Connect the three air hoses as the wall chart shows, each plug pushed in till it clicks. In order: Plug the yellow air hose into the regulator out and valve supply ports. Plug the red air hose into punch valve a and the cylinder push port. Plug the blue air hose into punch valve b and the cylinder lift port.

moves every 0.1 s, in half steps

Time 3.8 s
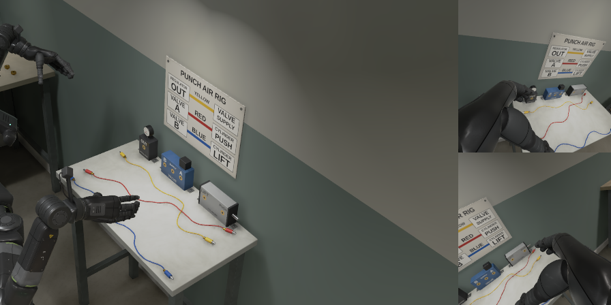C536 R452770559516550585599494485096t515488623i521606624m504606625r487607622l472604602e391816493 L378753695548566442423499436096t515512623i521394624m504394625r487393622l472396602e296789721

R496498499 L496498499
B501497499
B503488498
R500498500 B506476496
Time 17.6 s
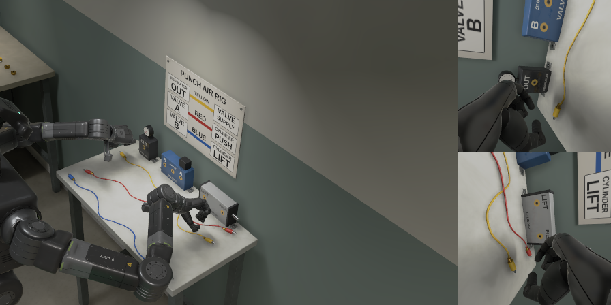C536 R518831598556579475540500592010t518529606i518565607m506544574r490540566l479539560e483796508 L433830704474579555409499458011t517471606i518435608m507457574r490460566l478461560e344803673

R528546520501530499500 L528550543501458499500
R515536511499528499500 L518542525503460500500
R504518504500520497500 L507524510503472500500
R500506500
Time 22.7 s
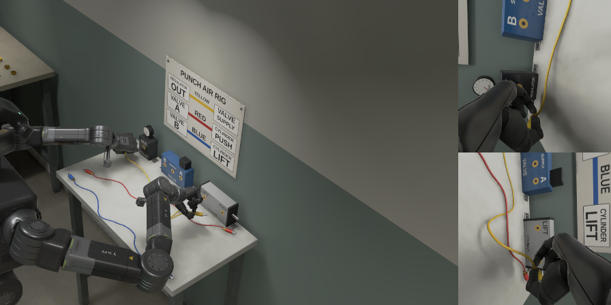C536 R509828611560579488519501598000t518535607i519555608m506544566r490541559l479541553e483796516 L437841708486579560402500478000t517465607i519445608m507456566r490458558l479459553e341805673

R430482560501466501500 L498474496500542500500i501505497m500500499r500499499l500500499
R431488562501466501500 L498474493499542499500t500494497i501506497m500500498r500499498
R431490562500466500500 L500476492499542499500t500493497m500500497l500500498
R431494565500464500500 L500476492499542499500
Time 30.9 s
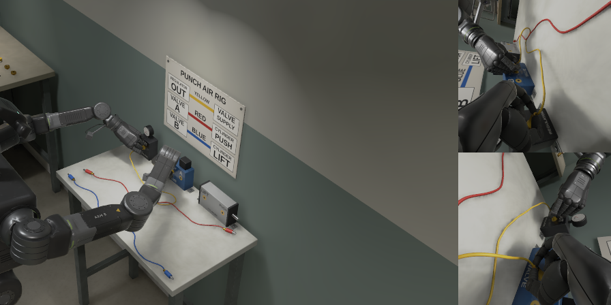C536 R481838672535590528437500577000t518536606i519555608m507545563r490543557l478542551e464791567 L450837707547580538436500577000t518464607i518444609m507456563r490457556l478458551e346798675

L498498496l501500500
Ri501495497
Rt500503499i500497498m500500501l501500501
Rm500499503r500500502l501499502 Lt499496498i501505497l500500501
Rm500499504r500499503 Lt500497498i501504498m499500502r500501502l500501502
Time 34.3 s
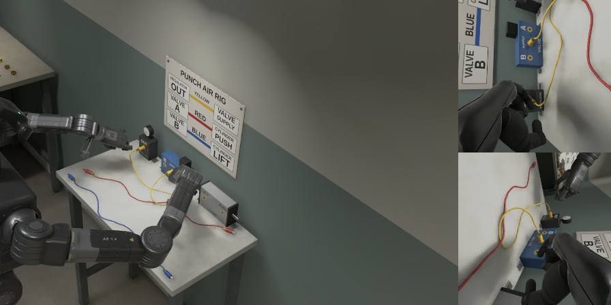C536 R501829644539579547425498566027t516518606i516577607m507543574r490540566l479539559e481793535 L431827695501580561400500502011t518471606i518435608m506457574r490460566l479461560e329795677

R545500449508492494500 L468498470500458500500
R548500449508492494500 L468500470501458501500
R548502452507492496500 L468500470501458501500
R551504452507492496500 L467502471501458501500
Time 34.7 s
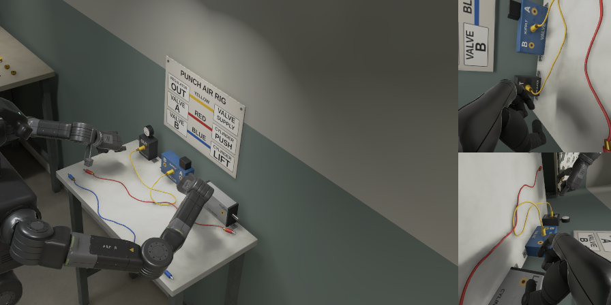C536 R510829634539575553421498561027t516518606i516577607m507543574r490540566l479539559e482796527 L424828690484579559403500475011t518471606i518435608m506457574r490460566l479461560e332797676

R548508452507492496500e503506470 L467504471500458500500e527510498
R549508453508492494500 L467508471501458501500e530510498
R549510456507494493500 L469508471501460501500
R551512457507492493500 L469512471500460503500
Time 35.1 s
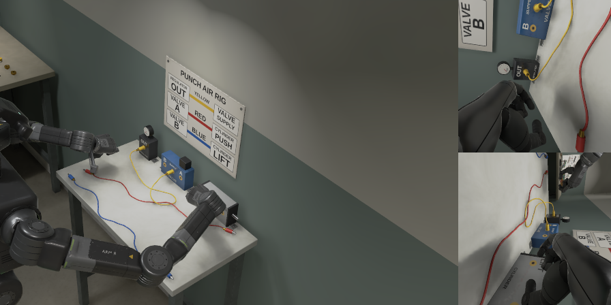C536 R520831625540571559418498557027t516518606i516577607m507543574r490540566l479539559e482798521 L417829685469579553414500449011t518471606i518435608m506457574r490460566l479461560e337800675

R551514460508492494500 L469516474499458501500
R552518461508492494500 L471520475500458500500
R551522469507492496500 L472522477500458500500e532504495
R547522476507492493500 L479524478501460501500e539452511
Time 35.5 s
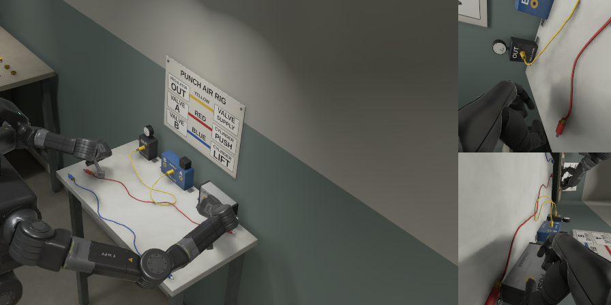C536 R530835618538566564415499552027t516518606i516577607m507543574r490540566l479539559e481800521 L411834680456579542431500427011t518471606i518435608m506457574r490460566l479461560e343803673

R539522485507492493500 L484520485500458503500e547404522
R529520492507494493500 L486516492501458501500e554394518
R518512495506494497500 L489508498500466500500e541422509
R507504498503498497500 L493504499500480500500e523460502
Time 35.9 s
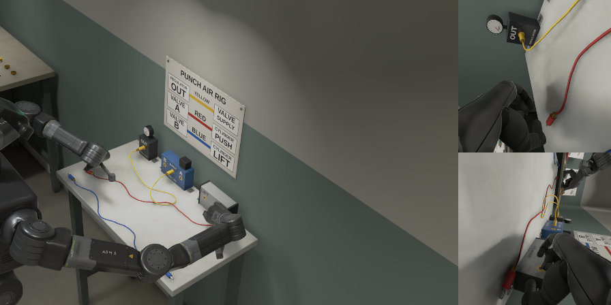C536 R535839617538562569412499548027t516518606i516577607m507543574r490540566l479539559e481800526 L409837678446578531451501413011t518471606i518435608m506457574r490460566l479461560e352786676

hold
hold
R496498499500500500500
hold
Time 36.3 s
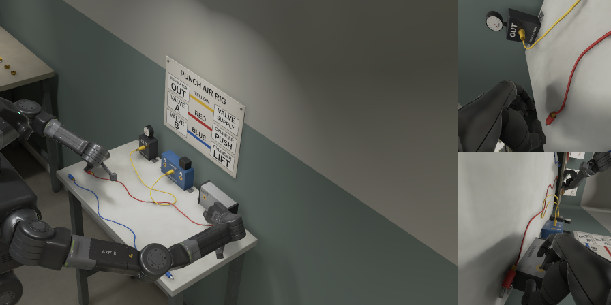C536 R535839617538562569413500548027t516518606i516577607m507543574r490540566l479539559e481800526 L409837678446579530452500412011t518471606i518435608m506457574r490460566l479461560e353785676

L499498499
L497498500
R497498503
L499500501
hold
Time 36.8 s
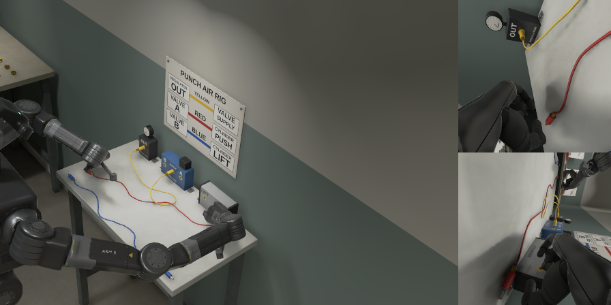C536 R535839617538562569412500548027t516518606i516577607m507543574r490540566l479539559e480800527 L409837678446579530452500412011t518471606i518435608m506457574r490460566l479461560e353785676

hold
hold
R502502510
R505510521
R505522524
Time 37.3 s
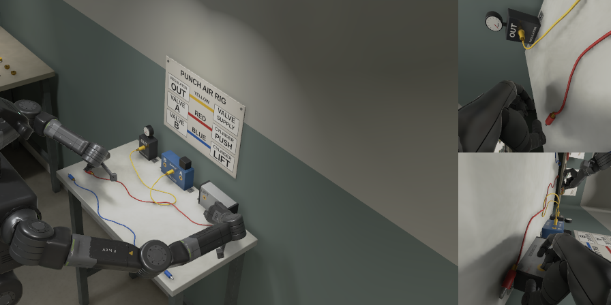C536 R536840619538562569412500548027t516518606i516577607m507543574r490540566l479539559e480799531 L409837678446579530452500412011t518471606i518435608m506457574r490460566l479461560e353785676

R503530517
R500530508
R499526501
R496520493l500499501
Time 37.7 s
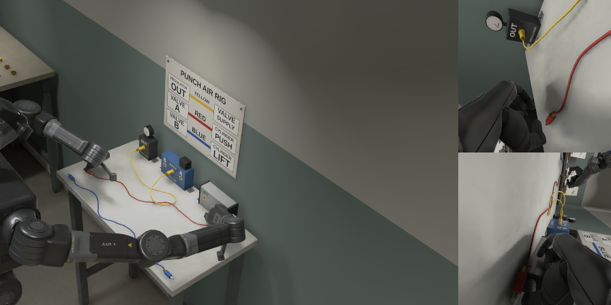C536 R537845621538561570412500548027t516518606i516577607m507543574r490540566l479539559e478799539 L408837678446579530452500412011t518471606i518435608m506457574r490460566l479461560e353785676

R490508485
R482500472
R476496464
R472498460
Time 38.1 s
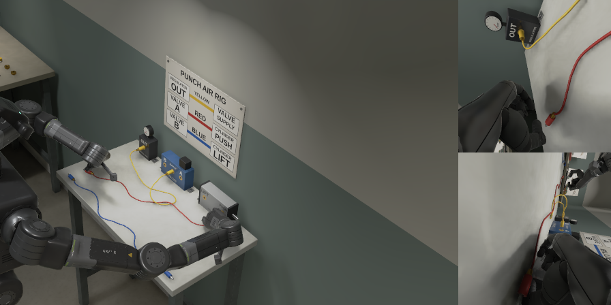C536 R534847617538562569413500549027t516518606i516577607m507543574r490540566l479539560e479804528 L409837679446579530452500412011t518471606i518435608m506457574r490460566l479461560e353785676

R470498461e506516429
R473498464
R476498467
R479498472
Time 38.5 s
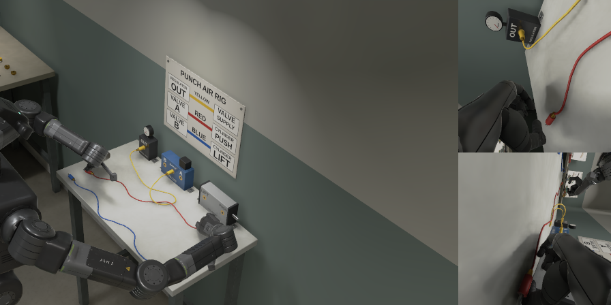C536 R529847611539562569413500549027t516518606i516577607m507543574r490540566l479539560e479807515 L409837678446579530452500412011t518471606i518435608m506457574r490460566l479461560e353785676

R484494479
R491482489
R497472497500502500500
R499472501500516503500
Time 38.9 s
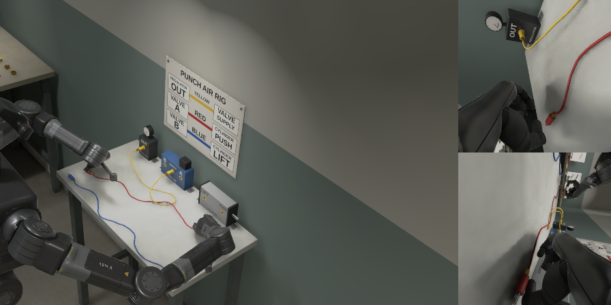C536 R527845608539562569413500549027t516518606i516577607m507543574r490540566l479539560e479807510 L409837678446579530452500412011t518471606i518435608m506457574r490460566l479461560e353785676

R499478501499530504500
R497484497499540507500
R497484497499542507500
R498486496499544507500e506478464
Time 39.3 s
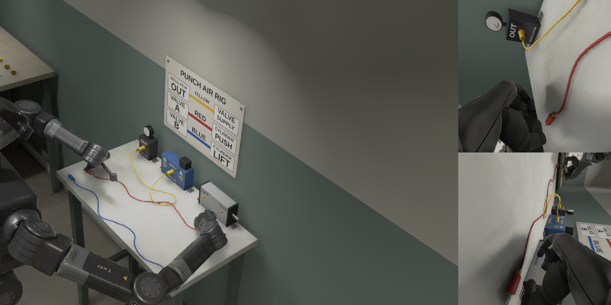C536 R528841608551564558426497568027t516518606i516577607m507543574r490540566l479539560e479806503 L409837678446579530452500412011t518471606i518435608m506457574r490460566l479461560e353785676

R500488497497544506500e509470470
R498488496499542507500e511468477
R497490497499542507500
R496490496499542507500
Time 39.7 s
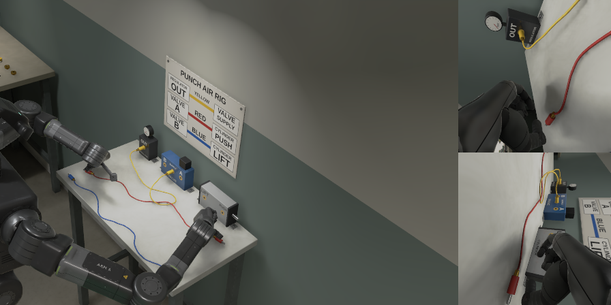C536 R529840606562567540449496586027t516518606i516577607m507543574r490540566l479539560e480800498 L409837678446579530452500412011t518471606i518435608m506457574r490460566l479461560e353785676

R496490496500542506500
R496492496499542507500
R498492496499544507500
R500490494499544507500
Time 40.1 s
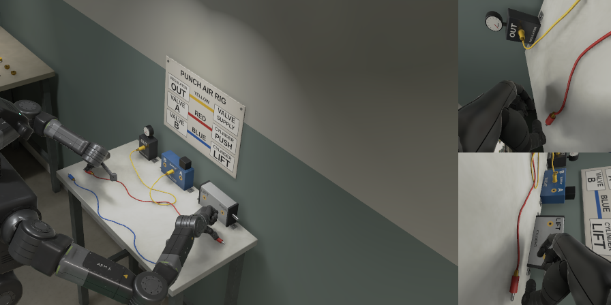C536 R528839605568570521475495597027t516518606i516577607m507543574r490540566l479539560e480800498 L409837678446579530452500412011t518471606i518435608m506457574r490460566l479461560e353785676

R501492493500544506500
R500492492499544504500
R498494493497544506500
R500494492497544506500
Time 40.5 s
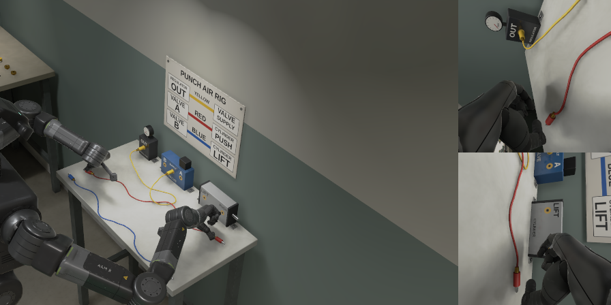C536 R529838603568573501504495600027t516518606i516577607m507543574r490540566l479539560e479805502 L409837678446579530452500412011t518471606i518435608m506457574r490460566l479461560e353785676

R500496492499544507500
R500496492499542507500
R501496493497544506500
R504496496497544506500
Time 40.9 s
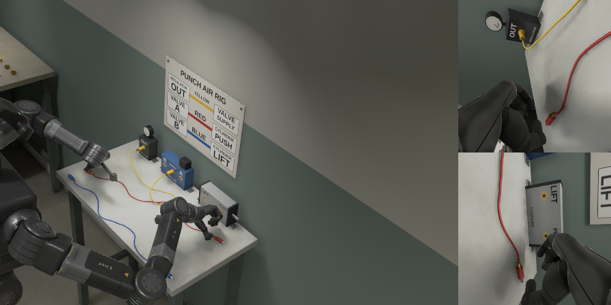C536 R529838600562577481533497594027t516518606i516577607m507543574r490540566l479539560e478808510 L409837678446579530452500412011t518471606i518435608m506457574r490460566l479461560e353785676

R504498498497542506500
R504498498497542506500
R503498500497540506500
R500496500499526501500
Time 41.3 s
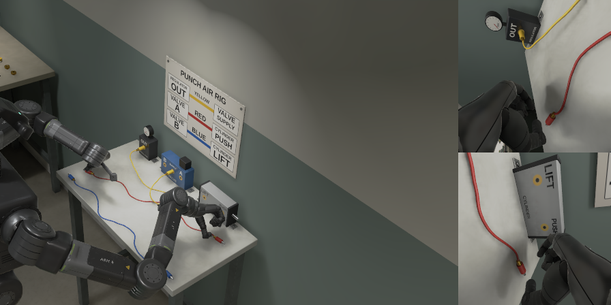C536 R530838599550579464558500581027t516518606i516577607m507543574r490540566l479539560e478810520 L409837678446579530452500412011t518471606i518435608m506457574r490460566l479461560e353785676

R499496499500512500500
R499498499
hold
hold
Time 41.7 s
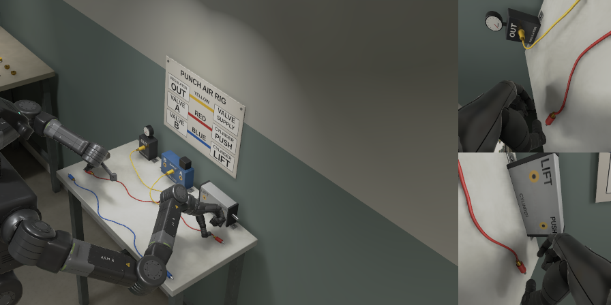C536 R529838599548579462562500578027t516518606i516577607m507543574r490540566l479539560e477810522 L409837678446579530452500412011t518471606i518435608m506457574r490460566l479461560e353785676

R503512503t501505500i501495500 L496512499e500494500
R504526507t501511500i501489500 L494528497e503490500
R504540507500502500500t500502500i500499500l500501499 L494542497e508490500
R502542504t500502499i500498499m500500498r500500498l500501498 L497544497499500499500e513494498
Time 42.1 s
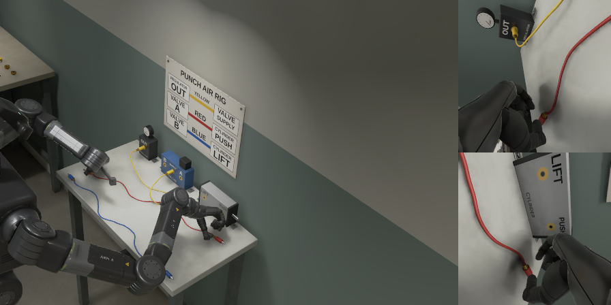C536 R530844601548579461563500578018t517524606i517571608m507543574r490540566l479539559e476811523 L408843678446578530452500412011t518471606i518435608m506457574r490460566l479461560e353784676

R500536500t500498500i501496500m499500500r500500499l500501500 L499536499e510500498
R499524499t501506500i501495500r500500501l500500501 L499526499
R499514499500500500500t500503501i500496501m500500501r500500501 L499514499
Rt500503500i500498500
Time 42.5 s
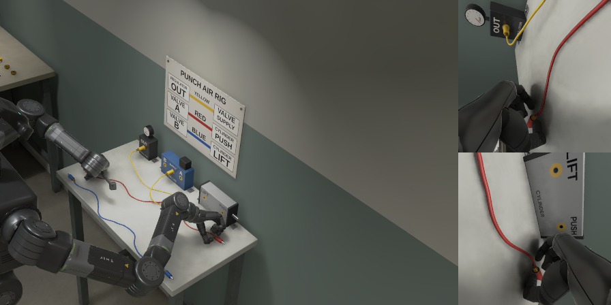C536 R531848601548579461563500578013t517527606i517567607m506543574r490540566l478539560e475813524 L408848678446579529452500412011t518471606i518435608m506457574r490460566l479461560e354784676

Rt500502500
R499502499t501500500
Rt501500499i501497499m500500499r500500499l501500499
Rt501503499i501494499m500500497r500500497l501500497 Lt500495500i501505500
Rt501505498i501493498
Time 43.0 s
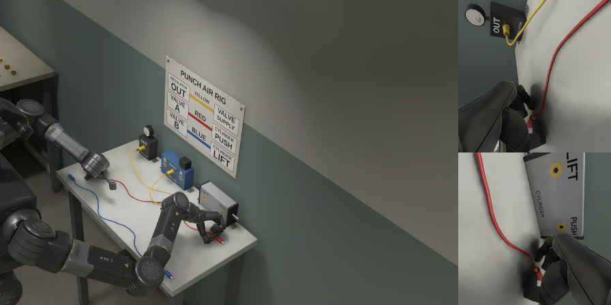C536 R531848601548579461563500578010t517528606i518564607m506543573r490540565l479539559e475813524 L408848678446579529452500412010t518471606i518436608m506457574r490460566l479461560e355784676

R496500499m500500497r500500497l501500497
Rt500504499i500496499m500500497r500500497l500500498 L499498499i500505500
Rt500503500i500497500m500500497r500500497l500500498
R499498499t500503500i500497500m500500497r500500497l500500498 Lt500498500i501504500
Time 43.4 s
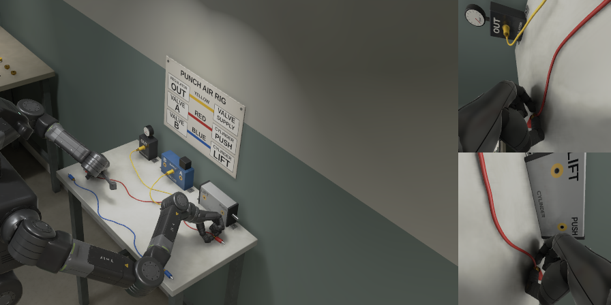C536 R530849601548579461563500578001t517534604i519558605m507543569r490540561l479539556e475813524 L408848678446579529452500412002t518466606i518442608m506457574r490460566l479461560e355784676

Rt501503500i501496500m500500497r500500497l500501498 Lt500497500i501505500
Rt501503500m500500497l500501498
Rt501503500i501496500m500500497r500501497l500501498 Lt500497500i499500500
Rt500504499i500496499l500501498 Lt500499499i500501499
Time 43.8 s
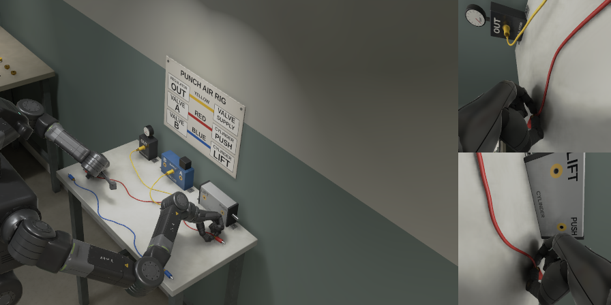C536 R530848601548579461563500578000t518536605i519556606m507543565r490540558l479541553e475813524 L408848678446579529452500412000t518465607i519445608m506457574r490460566l479461560e355784676

Ri500495499m500501498 Lt500497498i500504498m500500498r500499499l500500498
Rt500505498r499501499l500501499 Lt500495497i501507497m500500497r500500497
Rm500501499 Lt500496498i501506498m500500497l501500497
R500500497i501495498m500501499r499502499 Li501505498m500500497r500500497
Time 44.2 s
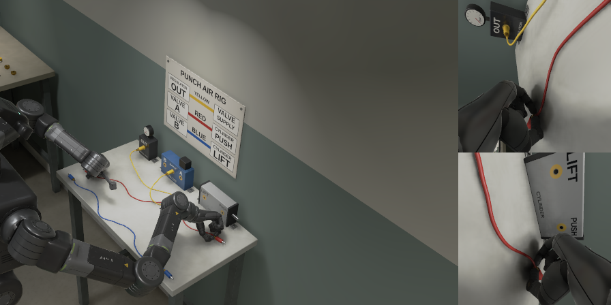C536 R530848601548579461563500578000t517536605i519556607m507544563r490542556l478542551e475813524 L408848678446579529452500412000t518465606i519445608m506457571r491460563l479461557e355784676

Lt500495497i501506497m500500497r500500497l501500498
Lt500494497m500500497l500500498
Lm500500497r499500497l500500498
Lm500500497l500500498
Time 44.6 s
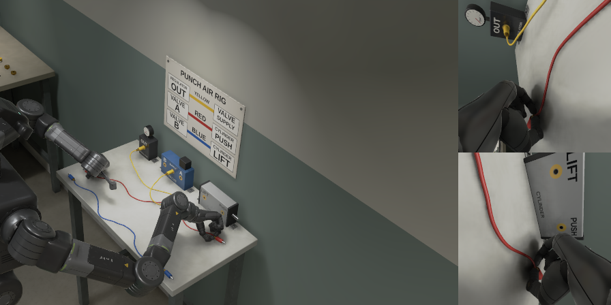C536 R530848601548579461563500578000t517536606i519556607m507545562r490543556l478542551e475813524 L408848678446579529452500412000t517465606i519445608m507457568r490460560l479461555e355784676

Lm500500497r500499497l500499498
R500498497 L499498499m500500497l500499498
L499492499
R500494497 L499484499
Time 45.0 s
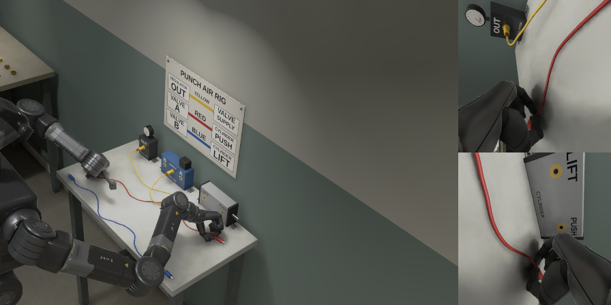C536 R530848601548579461563500578000t517536606i519556607m507545562r490543556l478542551e475813524 L408847678446579529452500412000t517465606i519445608m507456564r491459557l479460552e354784676

R500490497500494500500 L499470499500508500500t501495498i501505498m500499499r499499499l500499499
R499484499500484500500t501505498i501495498 L501456499500522500500t501497499i501503499m500499500r499498500
R499480499500474500500t501503499i500497499m500500501 L507444496500536500500m500499501l500500501
R497478497500470500500t501502499i500498499m500499502r500500501l501499501 L514438491500540500500m500500502r500500502
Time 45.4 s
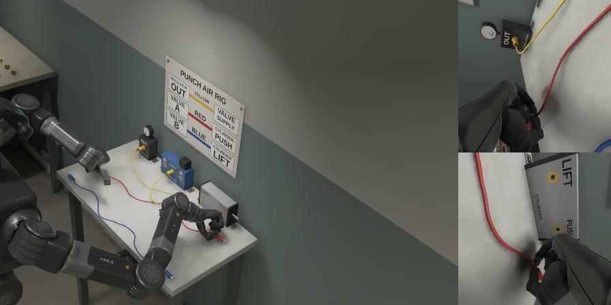C536 R530846601552579467554501584000t517536606i519555607m507545563r490543556l478542551e476812521 L409839678452579538438500421000t518465606i519445608m507455564r490458557l478459552e351780677

R499478499500470500500m500499503r500499502l501499502 L522440485500542500500t500497499m500500502e482458505
R499478499500470500500r500499503 L535444480500542500500e492460503
R499478499500470500500m500500502 L544456476500542500500e503468500
R496478499501470501500 L551466474499540499500
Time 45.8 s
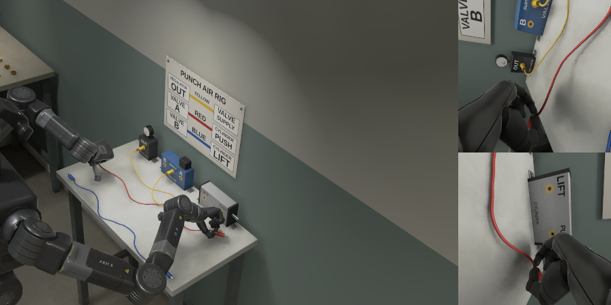C536 R530842601557579478535501594000t518536606i519555607m507544566r490542559l478541553e478810514 L417830675464579549419499441000t518465606i519445608m507456566r490459559l478459553e349773678

R496478499501470501500l500500501 L557472471499542499500
R496478499501470501500m500500501 L557478471499542499500
R496478499500470500500 L558482470500542500500t500496498i500504498m500500501l501500501
R494478500500470500500 L560486471499540499500t500497498
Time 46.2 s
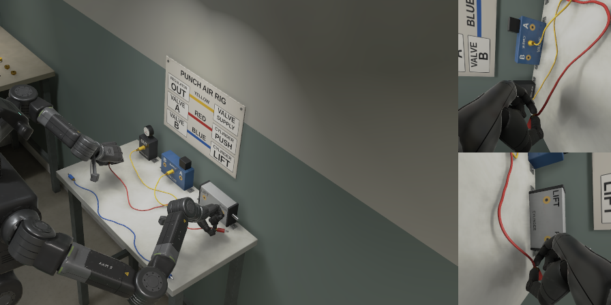C536 R530839602560579488518500598000t518536606i519555607m507544566r490542559l478541554e479807509 L427826670477579556407499463000t518465606i519445608m507456566r490459559l478459553e351770677

R492478500499470501500 L561490473499540499500e518490495
R490478502500470503500 L563492474499542499500t500496498
R490478502501470501500 L563494474501542499500
R489482503500470500500e507478484 L563496474500542497500t500495498i501505497m500500499r500499499l500500499
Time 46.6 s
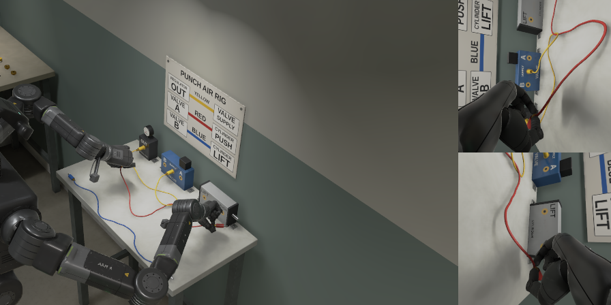C536 R528834603561580502496500600000t518536606i519555607m507544567r490542559l478541554e480803505 L442825663495579561400499493000t518465606i519445608m507456566r490458559l479459554e355769676

R487482502500470500500 L561498475499542499500t500494498m500500498r500499498l500499498
R485482505500470500500 L562498478499542499500i501506496m500500497
R485484505501470501500 L562502478499542499500t501493497i502507496r500499498l500499498
R483486509500470503500 L564502478499542499500e524498492
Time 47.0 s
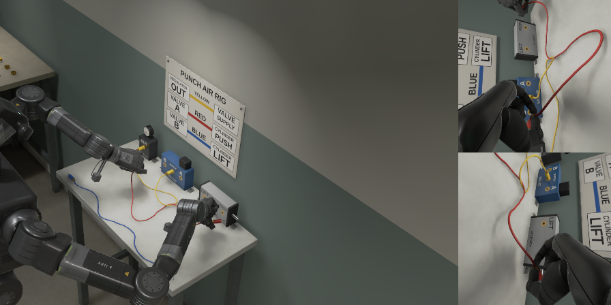C536 R526832604559580513478501598000t518536606i519555607m507544567r490542559l478541554e481800502 L453825659510580560402499517000t517465607i519445608m507456564r490457557l478458552e358769675

R483488509499470501500 L563504482499542499500i501507496m500499499e524496492
R482490511500470500500 L563504485499542499500e529494489
R483494512500470500500 L562508487499540499500
R486494515501470501500 L565510489499542499500
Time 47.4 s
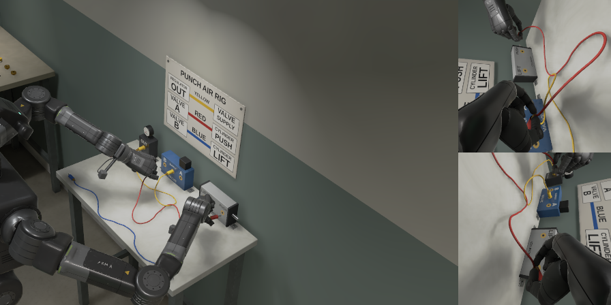C536 R523830607554580526457501590000t518536606i519555607m507544567r490542559l478541554e482798503 L468826655527580553412499547000t518465607i519446608m507455563r490457556l478458551e364768673

R488500516500470500500 L562516495499542499500
R493502516500470500500 L557516504499542499500
R499504513499470501500 L548516510499540499500
R503504511499472501500 L539512514500538497500
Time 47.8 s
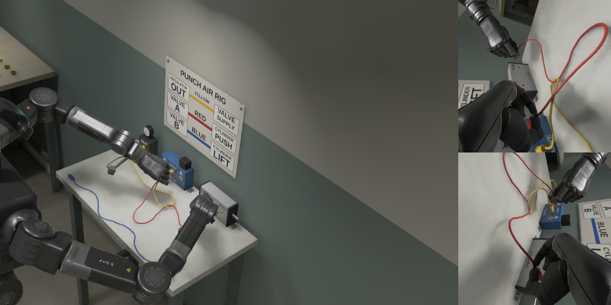C536 R522832611547581536439500580000t518536606i519555607m507544567r490542559l478541554e482799507 L480830655541581543428500569000t518465607i519446608m507455563r490457556l478458551e371767670

R505508510500476500500 L529514516500534497500
R507518512 L519522515
R510526512500494500500 L513528515
R510524512 L510524512i501506497
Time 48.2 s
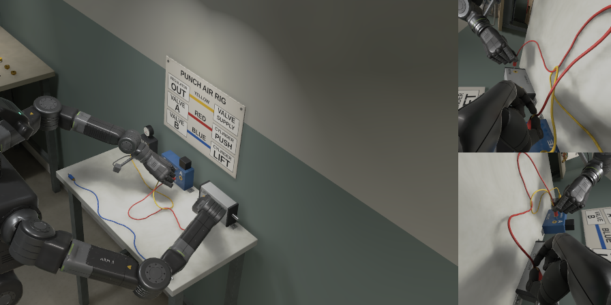C536 R524836613544581540433500574000t518536606i519555607m507544567r490542559l478541554e481801512 L485835657546580538436500577000t518465607i519446608m507455563r490457556l478458551e374775668

R509516511 L509516511t500496498i501504498
R506508508 L506510508m500501501r500500501l500501501
R504502507 L504502507m500501503r500501502l501501502
hold
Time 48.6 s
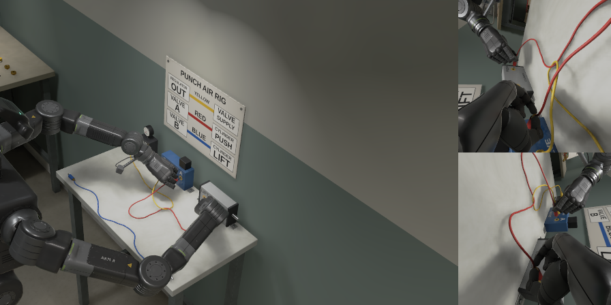C536 R526838615544581540433500574000t518536606i519555607m507544567r490542559l478541554e481802515 L486837659546580538436500577000t517465607i519445609m507456565r490458558l479459552e375778667

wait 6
L497496500
hold
hold
hold
R496496499501500499500 L496498499499500501500
R494494500 L496500499496498504500
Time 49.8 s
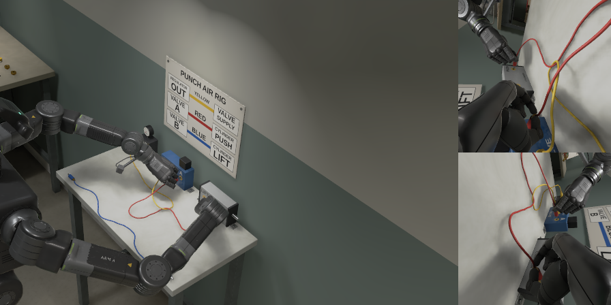C536 R526838615544580540433500574000t518536606i519555607m507544567r490542559l478541554e481802516 L486837659546581538436500577000t517465607i519445609m507456566r490458558l479459553e375778667

R496494502 L499500501
R500496503 L501498501
R502496504 L502498504
R503496506 L502498504
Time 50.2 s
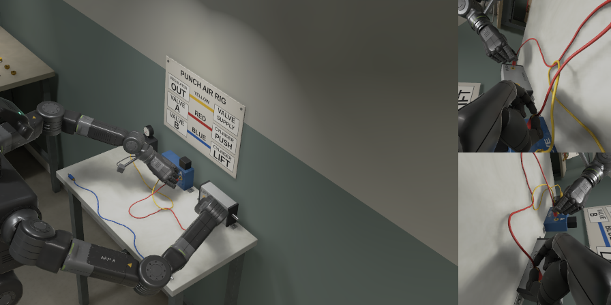C536 R526837615544580540433500574000t518536606i519555607m507544567r490542559l478541554e481802516 L487837659544582537436500577000t517465607i519445609m507456566r490458558l479459553e376779666

R503496506 L503498506
R503498506 L503496506
L502496504
hold
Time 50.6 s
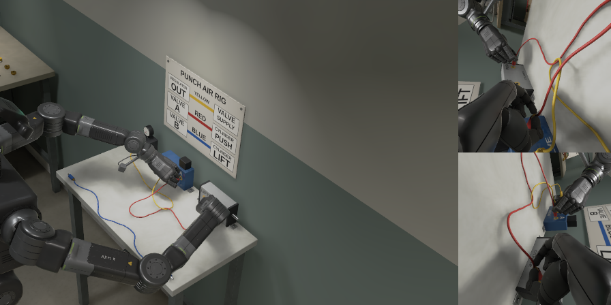C536 R527837616544580540433500574000t518536606i519555607m507544567r490542559l478541554e481801518 L488837660544582537436500577000t518465607i519445609m507456566r490458558l479459553e377779666

R499496501 L499498501m500500501r500500501l500500501
Lt500495498
Li501505497m500500499r500500499l500500499
R500498503 L502498504t500494497i501506497m500500498
R503498506 L505498510m500500497r499499498l500499498
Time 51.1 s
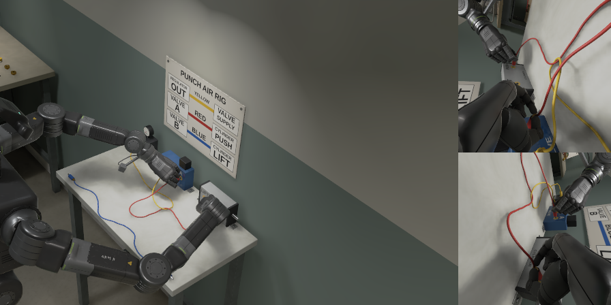C536 R527837616544580540433500574000t518536606i519555607m507544567r490542559l478541554e481801518 L488837660544582537436500577000t518465607i519446608m507456565r490458558l479459552e377780666

R506498508t500503499i501497499 L508498515r499499498
R506496508l501500499 L511498518m500499499
R506496505t500504499i501496499m500500499r500500499 L512496522
R506496505i500496498m500500498r500501498l501500498 L511496521
